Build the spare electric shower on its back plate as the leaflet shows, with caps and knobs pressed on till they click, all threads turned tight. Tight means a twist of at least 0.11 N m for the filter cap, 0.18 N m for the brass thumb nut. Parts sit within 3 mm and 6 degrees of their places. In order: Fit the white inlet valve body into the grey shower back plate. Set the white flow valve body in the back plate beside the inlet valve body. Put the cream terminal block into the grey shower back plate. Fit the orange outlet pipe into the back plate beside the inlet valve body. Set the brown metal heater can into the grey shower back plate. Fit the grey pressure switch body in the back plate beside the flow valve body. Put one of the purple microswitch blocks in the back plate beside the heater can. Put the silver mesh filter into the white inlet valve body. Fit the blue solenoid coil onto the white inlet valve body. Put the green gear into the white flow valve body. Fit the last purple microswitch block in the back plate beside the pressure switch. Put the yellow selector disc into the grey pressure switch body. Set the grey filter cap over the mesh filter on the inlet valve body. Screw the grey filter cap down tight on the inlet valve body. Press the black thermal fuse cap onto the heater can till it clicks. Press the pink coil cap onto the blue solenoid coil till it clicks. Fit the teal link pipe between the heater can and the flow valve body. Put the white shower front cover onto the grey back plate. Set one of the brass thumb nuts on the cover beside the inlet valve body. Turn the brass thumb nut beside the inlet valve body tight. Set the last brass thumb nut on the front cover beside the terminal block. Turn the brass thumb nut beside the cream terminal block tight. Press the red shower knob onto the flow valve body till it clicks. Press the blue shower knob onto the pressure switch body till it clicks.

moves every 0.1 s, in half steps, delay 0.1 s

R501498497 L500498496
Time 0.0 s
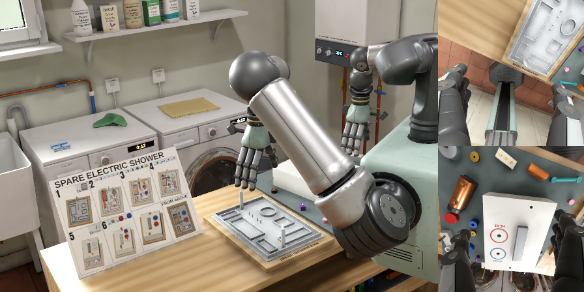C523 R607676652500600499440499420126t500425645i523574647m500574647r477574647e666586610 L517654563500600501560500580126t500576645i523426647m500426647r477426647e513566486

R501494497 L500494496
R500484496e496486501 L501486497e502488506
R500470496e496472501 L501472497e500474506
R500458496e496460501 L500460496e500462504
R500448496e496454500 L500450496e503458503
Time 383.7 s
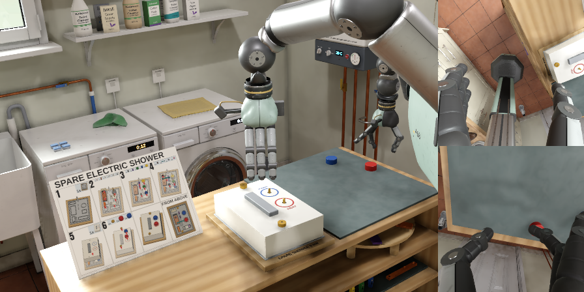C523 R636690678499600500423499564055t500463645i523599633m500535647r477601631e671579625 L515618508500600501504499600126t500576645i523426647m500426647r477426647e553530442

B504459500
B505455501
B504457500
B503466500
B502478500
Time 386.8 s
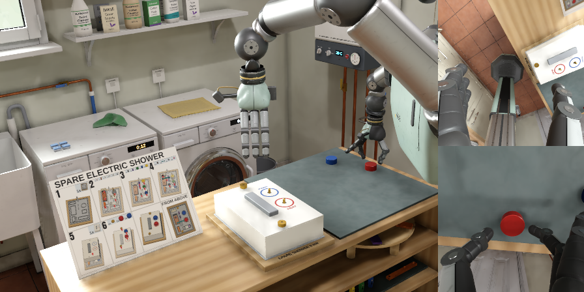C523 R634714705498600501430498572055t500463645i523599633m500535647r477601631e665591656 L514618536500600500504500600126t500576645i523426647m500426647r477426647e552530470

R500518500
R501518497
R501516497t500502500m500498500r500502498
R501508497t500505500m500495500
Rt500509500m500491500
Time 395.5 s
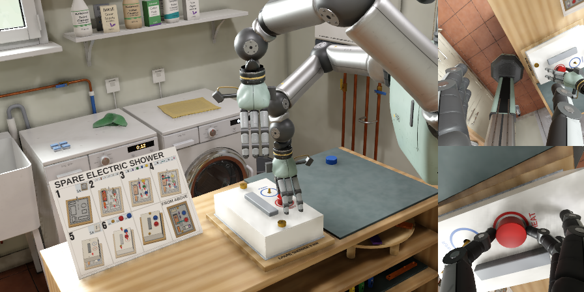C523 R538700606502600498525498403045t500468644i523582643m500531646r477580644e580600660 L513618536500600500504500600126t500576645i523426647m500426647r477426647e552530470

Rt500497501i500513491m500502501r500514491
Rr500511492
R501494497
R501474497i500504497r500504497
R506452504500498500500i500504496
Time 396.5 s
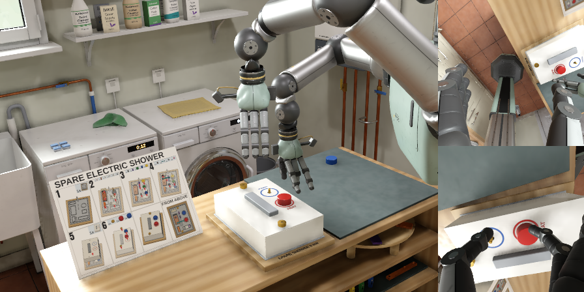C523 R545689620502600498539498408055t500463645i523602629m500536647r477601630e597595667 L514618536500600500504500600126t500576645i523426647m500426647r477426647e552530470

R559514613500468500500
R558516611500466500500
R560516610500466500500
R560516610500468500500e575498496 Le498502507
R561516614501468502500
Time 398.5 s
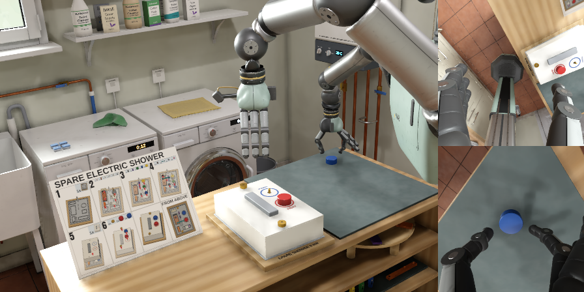C523 R599713726502600498599498486056t500463645i523602629m500536647r477601630e623595669 L513618536500600500504500600126t500576645i523426647m500426647r477426647e552530469

R501496497
R501500497
R501518497503500501500
R500532496
R500530496r500502498
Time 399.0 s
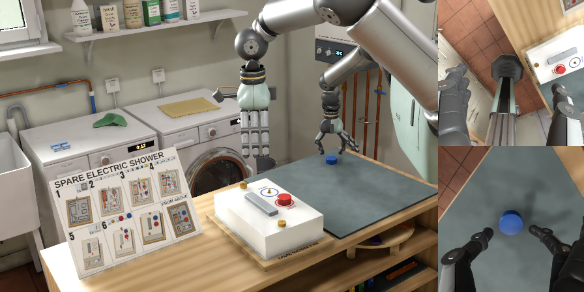C523 R599715726502600499599498486056t500463645i523602629m500536647r477601630e623596669 L514618536500600500504500600126t500576645i523426647m500426647r477426647e552530469

R501520497t500502500m500498500
R503510497t500505500m500494500r500501499
Rt500509500m500491500
Rt500505500m500494500
Rt500505500m500494500r500502498
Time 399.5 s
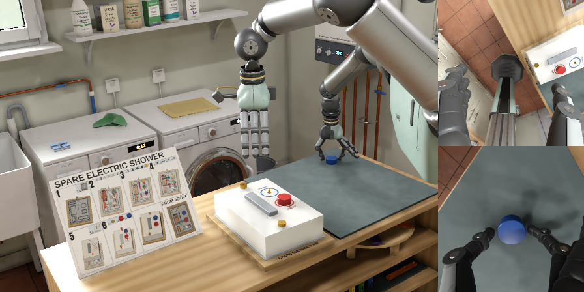C523 R599720725502600499599498486048t500466645i523602629m500532647r477601631e619598669 L513618536500600500504500600126t500576645i523426647m500426647r477426647e552530469

Rt500501499m500497499
Rt500509498i500497503m500486496r500500499
Rt500517495i500495504m500474491r500498502
R500494496t500523493i500494505m500468487r500495504
R497476493i500494505r500494504
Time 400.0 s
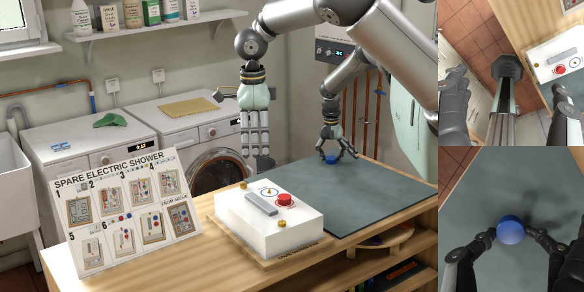C523 R599720725502600499599498486040t500469645i523601631m500527646r477598633e619598669 L513618536500600500504500600126t500576645i523426647m500426647r477426647e552530469

R494458483t500523493i500494505m500468488r500494505
R478450459500496500500t500522493i500493505m500468487r500493505
R459452434500492500500i500493505r500493504
R443460416500490500500i500493504r500495503
R437468406500490500500i500493504r500496502
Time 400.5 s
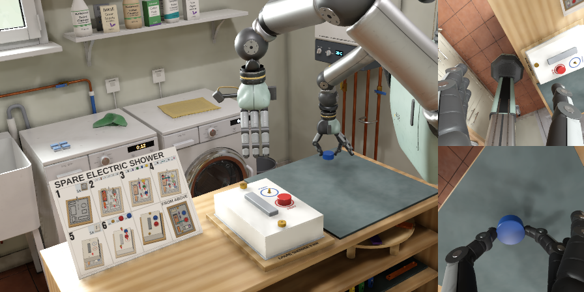C523 R594712719502600499599498488039t500470645i523592637m500527646r477590639e629592669 L514618536500600500504500600126t500576645i523426647m500426647r477426647e552530469

R434472403500490500500i500493504r500495503
R432474404500490500500i500493504
R432474404497490499500
R435474405497490499500
R433474401500488500500
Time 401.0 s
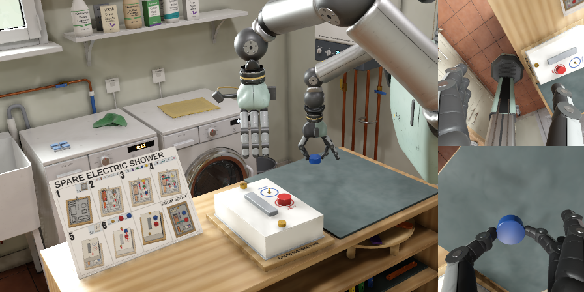C523 R575703692502600500600498499039t500470645i523581644m500527646r477582644e632590669 L513618536500600500504500600126t500576645i523426647m500426647r477426647e552530470

R434476403500488500500
R434474403498490501500
R434474403498490501500
R435476405500490500500
R431474402500488500500
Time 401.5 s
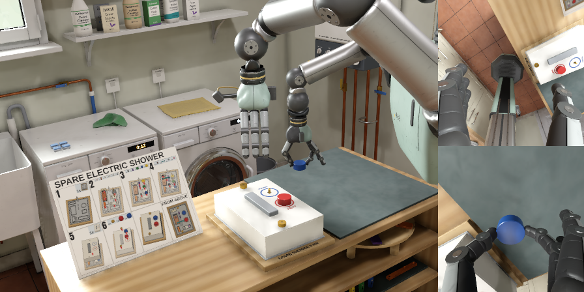C523 R557697666502600500600498509039t500470645i523580644m500527646r477582644e621592670 L513618536500600500504500600126t500576645i523426647m500426647r477426647e552530470

R434474403500488500500
R435476405500490500500e413510490
R435476407500490500500e406506484
R438478408500490500500
R446486418500492500500
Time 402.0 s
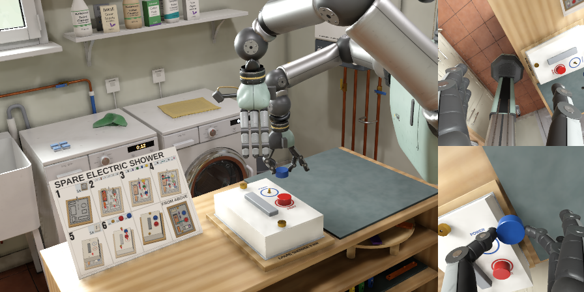C523 R538690640502600500598498519039t500470645i523580644m500527646r477582644e600595667 L513618536500600500504500600126t500576645i523426647m500426647r477426647e552530470

R455496431498492501500e431496476
R473510457e448494481
R488518479500498500500
R499514492
hold
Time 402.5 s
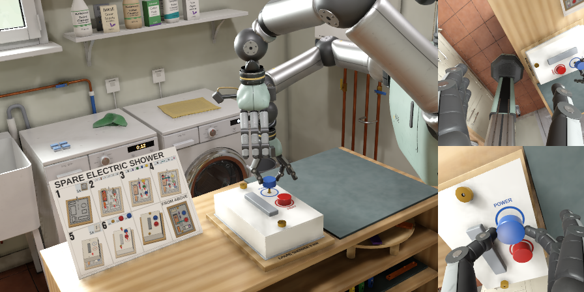C523 R528691625503600500597497525039t500470645i523580644m500527646r477582644e584596662 L513618536500600500504500600126t500576645i523426647m500426647r477426647e553530470

hold
hold
R500504496498500501500
R500508496494500502500
R502510499
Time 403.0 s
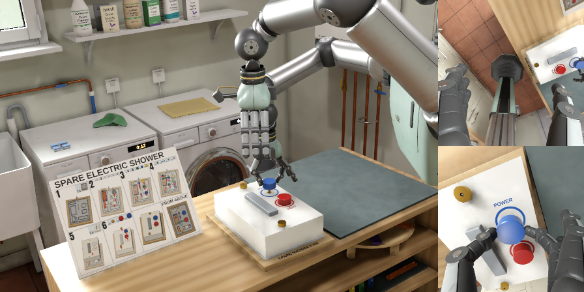C523 R527693625503600500597498525039t500470645i523580644m500527646r477582644e583596662 L514618536500600500504500600126t500576645i523426647m500426647r477426647e553530470

R502508499
R504506499
R503504497
hold
hold
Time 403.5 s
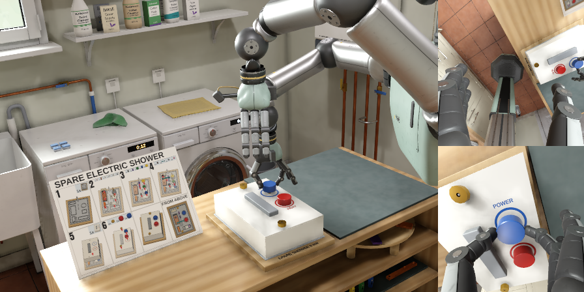C523 R528695625502600498597499525039t500471645i523580644m500527646r477582644e584597662 L514618536500600500504500600126t500576645i523426647m500426647r477426647e553530470

hold
hold
hold
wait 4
R502502499t500532487m500455477r500500499
R503508501499498498500t500538482i500499500m500448468
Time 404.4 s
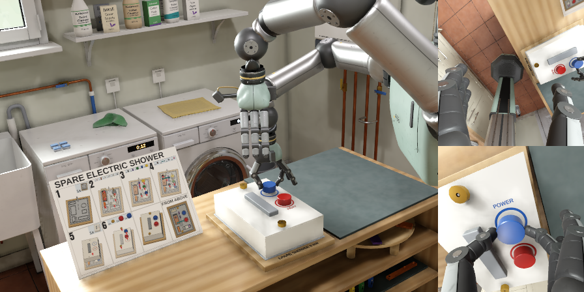C523 R527695624502600498597499525038t500471645i523580644m500527646r477582644e584597662 L513618536500600500504500600126t500576645i523426647m500426647r477426647e553530470

R504508500t500538481m500447467r500499500
R502506499t500537482i500499500m500448468r500497501
R501506497t500536483i500499500m500448469
R503508497
R503512497
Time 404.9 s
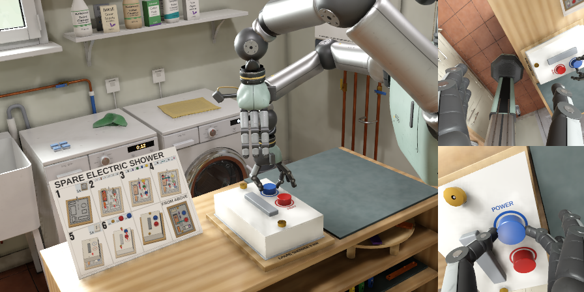C523 R527698625503600497597498526037t500472644i523578645m500527646r477579644e584598662 L514618536500600500504500600126t500576645i523426647m500426647r477426647e553530470

R503518497
R504524499
R504530499t500536483m500446467
Rt500537482m500445465
Rt500538481m500444463
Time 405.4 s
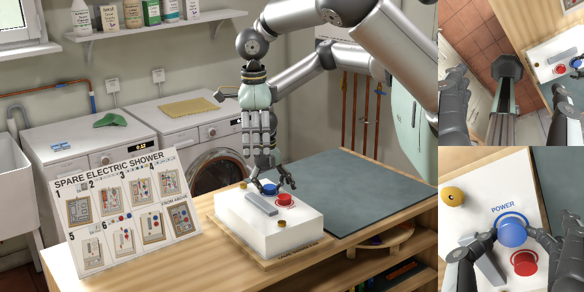C523 R527700625502600497597498526035t500474643i523578645m500527645r477578645e583599662 L514618536499600500504500600126t500576645i523426647m500426647r477426647e552530470

Rt500536482m500445465
hold
hold
R504510500
R504506499
R504502499
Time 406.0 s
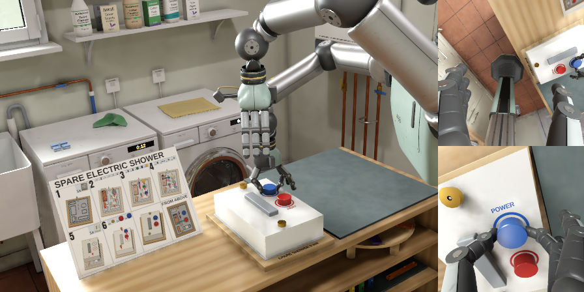C523 R527700625503600497597498526035t500474643i523578645m500527645r477578645e583599661 L514618536500600500504500600126t500576645i523426647m500426647r477426647e552530470

R504500499t500528488m500455477
Rt500510497m500483495
Rt500499500m500499500
Rm500500501
hold
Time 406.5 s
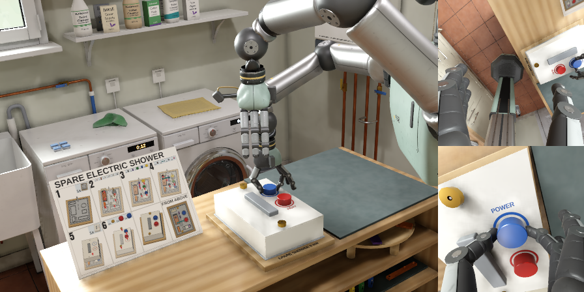C523 R527700625503600497597498526037t500473643i523578645m500528646r477578645e583599661 L514618536500600500504500600126t500576645i523426647m500426647r477426647e553530470

R504500499t500500499m500499500
Rt500498500m500502500
Rt500493501i500508496m500506500r500508496
Rt500491501i500514493m500508500r500513493
Rt500491502i500514492m500508500r500514492
Rt500491502i500513491r500513492
Rt500492502i500512491m500501501r500511492
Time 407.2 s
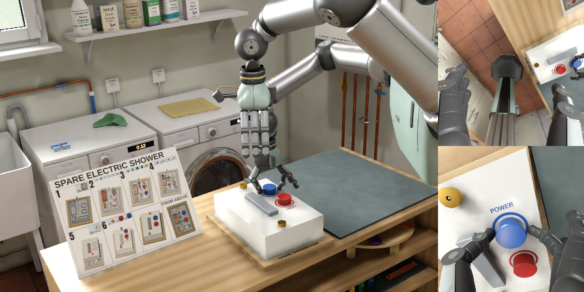C523 R528700625503600497597498526052t500465644i523590639m500535646r477589639e583599662 L514618536500600500504500600126t500576645i523426647m500426647r477426647e553530470

R501498497m500499500r500509493
R499482498i500506495m500498500r500506495
R502464495r500504497
R522450479t500502500
R542446459501500502500t500500499i500501499m500504500
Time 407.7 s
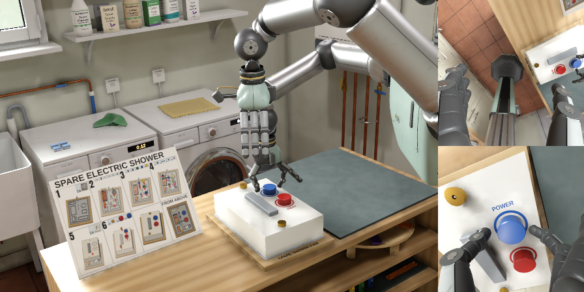C523 R528696625503600497597498526060t500458646i523601630m500536646r477602630e584598662 L513618536500600500504500600126t500576645i523426647m500426647r477426647e553530470

R556448445t500496499m500508500e513480506
R564452436501500502500t500494499m500509500e503470503
R559462440503500501500m500507500e496466501
R551472449503500501500e492470496
R539488460t500498500e487484494
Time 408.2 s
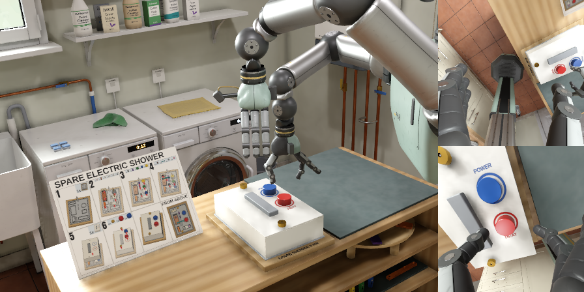C523 R542684611500600499597500526071t500455645i523602629m500544646r477603629e588591664 L514618536500600500504500600126t500576645i523426647m500426647r477426647e552529470

R524502474e491500499
R516506486e492502496
R507502495
hold
hold
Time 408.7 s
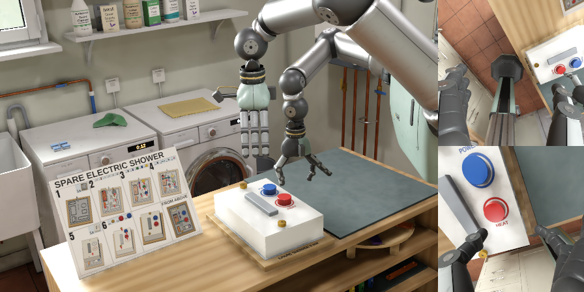C523 R547683606500600499597500526074t500453645i523602629m500545646r477602629e586589663 L513618536500600500504500600126t500576645i523426647m500426647r477426647e552529470

R511494507t500499500m500501500
R524492519t500495500m500505500
R543488535t500492500m500508500
R553486546t500489500m500511500
R543488535t500488500m500512500
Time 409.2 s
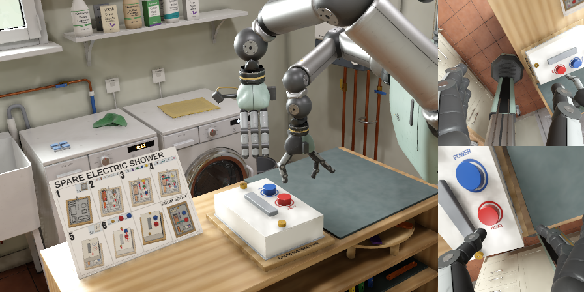C523 R551682609501600499597500526078t500451645i523602629m500548646r477602629e594590666 L513618536500600500504500600126t500576645i523426647m500426647r477426647e552529470

R527492520
R514494510
R512494508
R514494510
R517496511
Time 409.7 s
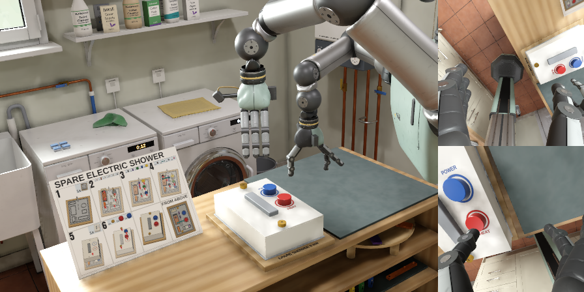C523 R559680617500600499597500526103t500439645i523602629m500560647r477602629e606591669 L513618536500600500504500600126t500576645i523426647m500426647r477426647e552529470

R517496511
R517494511
R515494507
R516496509
R525492523
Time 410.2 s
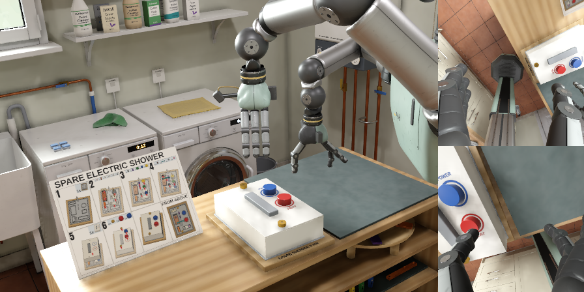C523 R563679620500600499597500526104t500438645i523602629m500561647r477602629e613592669 L514618536500600500504500600126t500576645i523426647m500426647r477426647e552529470

R548486542e585488498 Le500504504
R556484547e594472495
R557482551e588460491
R542482540
R518492513
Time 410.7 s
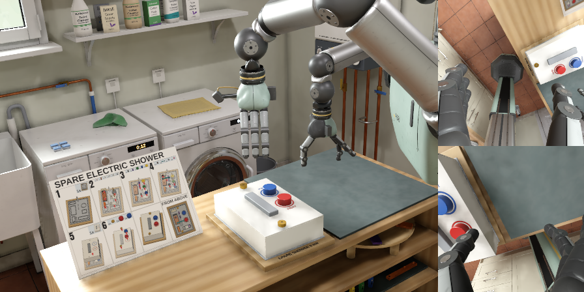C523 R573677630500600499597500526104t500438645i523602629m500561647r477602629e632588669 L514618536500600500504500600126t500576645i523426647m500426647r477426647e552530470

hold
hold
hold
hold
hold
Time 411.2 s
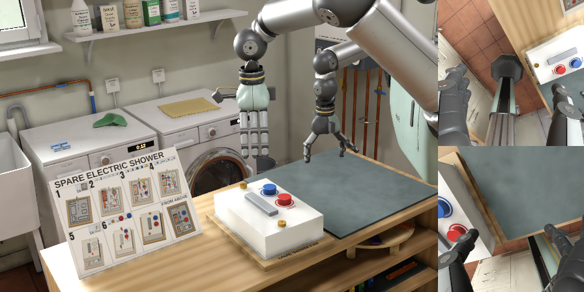C523 R574676632501600499597500526104t500438645i523602629m500561647r477602629e634587668 L513618536500600500504500600126t500576645i523426647m500426647r477426647e552530470

R506498498
hold
hold
R501498497
hold
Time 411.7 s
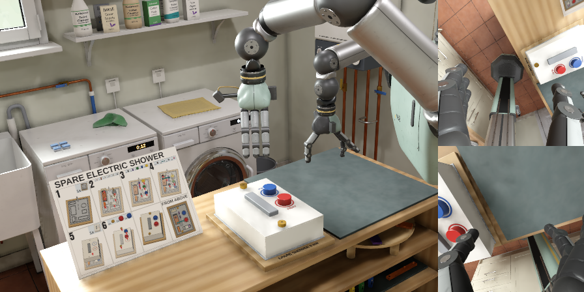C523 R575676632500600499597500526104t500438645i523602629m500561647r477602629e635587668 L514618536500600500504500600126t500576645i523426647m500426647r477426647e552530470

hold
hold
hold
hold
hold
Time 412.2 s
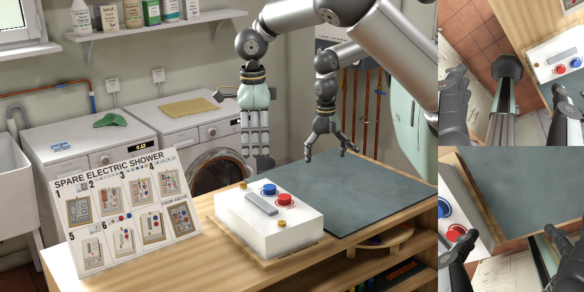C523 R575676632500600499597500526104t500438645i523602629m500561647r477602629e635587668 L514618536500600500504500600126t500576645i523426647m500426647r477426647e552530470

hold
hold
hold
hold
hold
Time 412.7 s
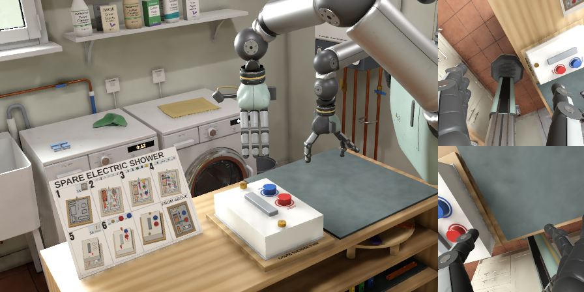C523 R575676632500600499597500526104t500438645i523602629m500561647r477602629e635587668 L513618536500600500504500600126t500576645i523426647m500426647r477426647e552530470

hold
hold
hold
hold
hold
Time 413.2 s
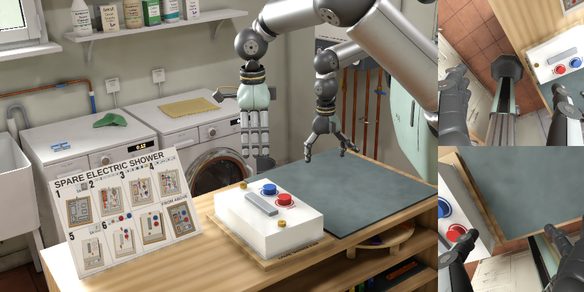C523 R575676632500600499597500526104t500438645i523602629m500561647r477602629e635587668 L514618536500600500504500600126t500576645i523426647m500426647r477426647e552530470

done
